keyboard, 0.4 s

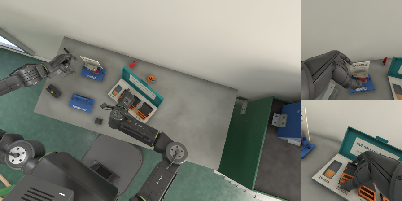R -120 1031 185, -23 93 29, 63 -9 77, 42, tips 13 2 105, 12 76 106, 5 38 53, -8 36 46, -19 35 43. L -335 890 298, 59 81 -4, -7 0 -100, 34, tips 13 -7 104, 13 -71 105, 5 -36 62, -8 -33 56, -18 -32 51. Base. Camera 1911, 2 99 15, 100 -2 0

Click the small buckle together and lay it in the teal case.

R> a1 f5 x15 thumb -1 1 0 L> x1
